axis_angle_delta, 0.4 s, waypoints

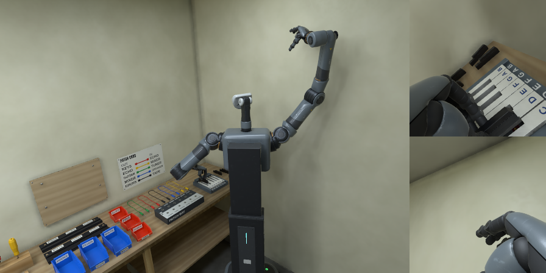R 185 -267 1941, 73 54 -42, 57 -14 81, 96, tips 17 -13 122, 29 106 123, 6 107 125, -18 107 121. L 320 383 943, 4 -4 -100, -80 60 -6, 5, tips 17 -34 123, 24 -57 124, 6 -55 125, -13 -42 56. Base. Camera -1454 -131 1916, 92 24 -32, 23 -97 -8

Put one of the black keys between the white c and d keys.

right position: 0.1 0.1 0.0
left position: 0.1 0.0 -1.0; rotation: -0.49 0.00 -0.87 1.8; gripper: 0.0; thumb: 0.2 -1.7 -0.6; index: -0.1 0.9 -0.3; middle: 0.0 0.9 -0.4; ring: 0.0 0.0 0.0
base: 0.0 0.0 0.0
